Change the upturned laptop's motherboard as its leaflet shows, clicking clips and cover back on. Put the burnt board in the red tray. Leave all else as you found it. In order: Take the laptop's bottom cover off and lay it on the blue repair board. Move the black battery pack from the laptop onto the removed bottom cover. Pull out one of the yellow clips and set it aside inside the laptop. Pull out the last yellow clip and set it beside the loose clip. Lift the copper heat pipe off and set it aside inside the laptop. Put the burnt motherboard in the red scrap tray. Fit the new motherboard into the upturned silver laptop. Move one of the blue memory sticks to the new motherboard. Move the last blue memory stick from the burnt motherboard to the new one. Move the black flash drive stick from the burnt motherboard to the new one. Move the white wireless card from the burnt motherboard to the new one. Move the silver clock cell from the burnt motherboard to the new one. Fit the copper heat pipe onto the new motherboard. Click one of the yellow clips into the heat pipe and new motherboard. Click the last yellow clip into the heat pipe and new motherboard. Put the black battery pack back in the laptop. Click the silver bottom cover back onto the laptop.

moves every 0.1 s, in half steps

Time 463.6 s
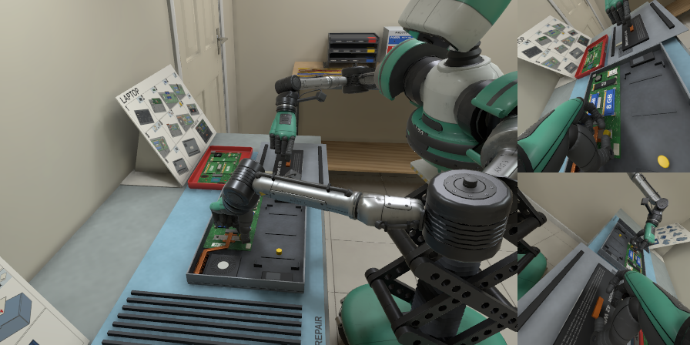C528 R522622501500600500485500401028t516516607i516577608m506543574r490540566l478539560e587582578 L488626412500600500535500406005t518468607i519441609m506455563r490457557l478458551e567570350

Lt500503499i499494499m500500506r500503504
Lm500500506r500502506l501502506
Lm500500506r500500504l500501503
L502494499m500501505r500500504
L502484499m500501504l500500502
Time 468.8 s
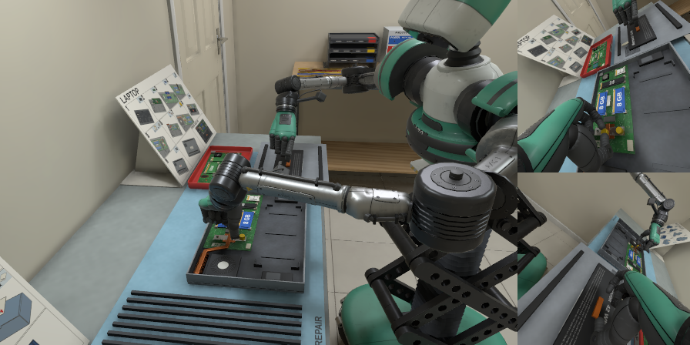C528 R522622501500600500485500401028t516516607i516577608m506543574r490540566l478539560e587582578 L481623412501600500535500406001t518465606i518443608m506455563r490458556l478458551e562569356

L455506518
L475506507
L491504502
hold
L500500500
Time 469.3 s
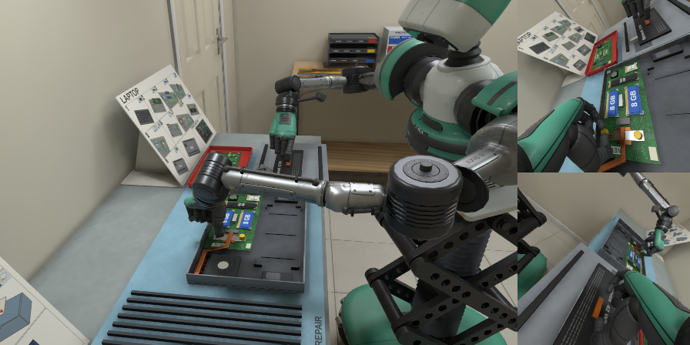C528 R522622501500600500485500401028t516516607i516577608m506543574r490540566l478539560e587582578 L474624414500600500535500406001t518465606i518443608m506455563r490458556l478458551e557570362

hold
hold
L500504500
L500508497
L502508499
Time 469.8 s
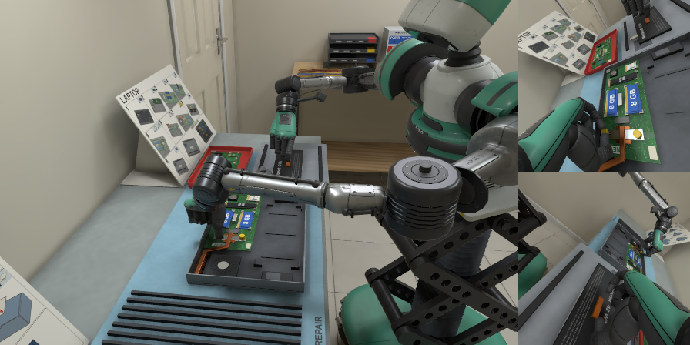C528 R522622501500600500485500401028t516516607i516577608m506543574r490540566l478539560e587582578 L474625414500600500535500406001t518465606i518443608m506455563r490458556l478458551e557571363

L500506500
Le498494501
hold
hold
hold
L502502499
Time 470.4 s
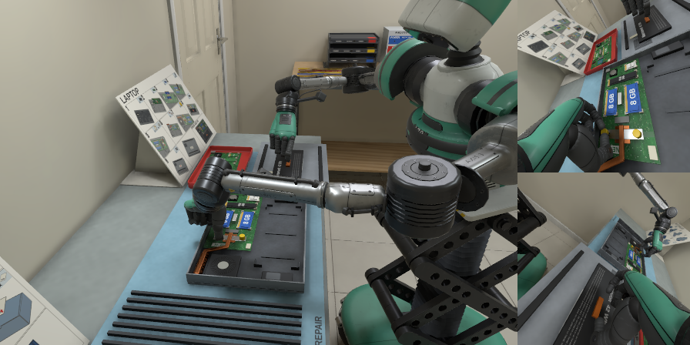C528 R522622501500600500485500401028t516516607i516577608m506543574r490540566l478539560e587582578 L474626414500600500535500406001t518465606i518443608m506455563r490458556l478458551e557570363

L500504497
L500506497
L500506500
L501504502
L500502500
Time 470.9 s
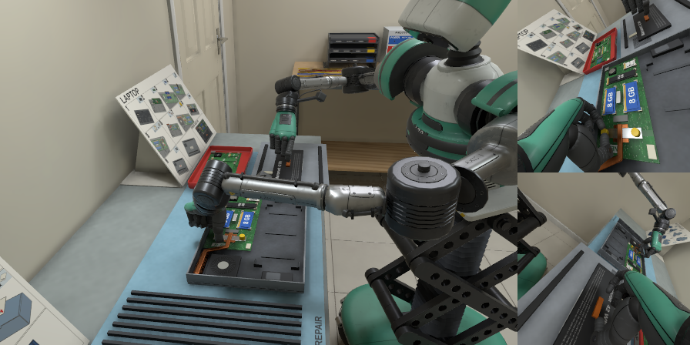C528 R522622501500600500485500401028t516516607i516577608m506543574r490540566l478539560e587582578 L474627414500600500535500406001t518465606i518443608m506455563r490458556l478458551e557571363

hold
hold
L500500500t500493497i502509495r500499500
L500502500t501486492i503515490m500500501r500499501l501501501
L500506500t502479487i505520485
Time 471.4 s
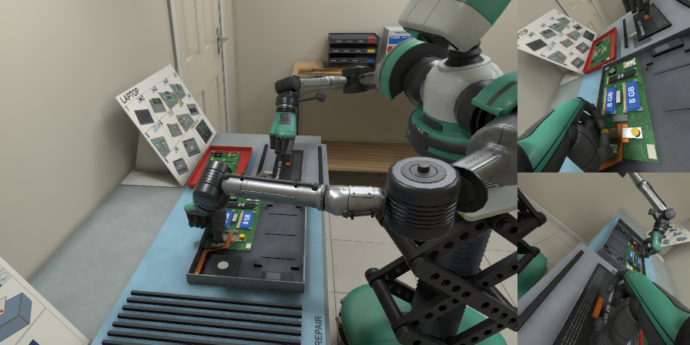C528 R522622501500600500485500401028t516516607i516577608m506543574r490540566l478539560e587582578 L474627414500600500535500406001t518465606i519443608m506455564r490457557l478458551e557571363

L502512499
L502518499t502478487i504521484m500500499r500500499
L500522500l500499499
L500522500
hold
L502512499
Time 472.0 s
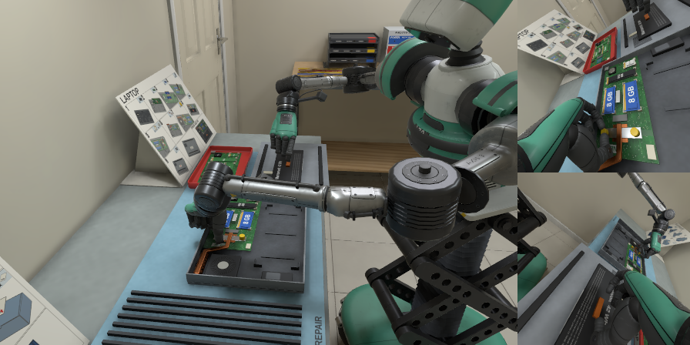C528 R522622501499600500485500401028t516516607i516577608m506543574r490540566l478539560e587582578 L474628414499600500535501406001t518465605i519443608m506455563r490457556l478458551e557572363

L502504499
L502496499
L502490499
L500490500
Lt503478485
